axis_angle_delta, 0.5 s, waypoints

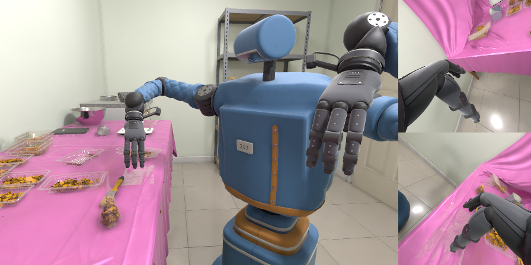R 406 -343 62, 0 0 -100, 65 76 0, 93, tips 17 -9 123, 28 100 125, 6 102 125, -18 103 121. L 459 250 223, 0 0 -100, -100 0 0, 96, tips 17 13 122, 29 -106 123, 6 -107 125, -18 -107 121. Camera 879 317 335, -75 -62 -22, -64 77 1

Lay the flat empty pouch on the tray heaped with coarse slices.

right position: 0.0 0.1 -1.0; rotation: 0.37 -0.89 -0.25 0.2; gripper: 9.3; thumb: 0.0 0.1 0.0; index: 0.0 0.2 0.0; middle: 0.0 0.0 0.0; ring: 0.0 -0.1 0.0
left position: 0.0 0.0 0.0
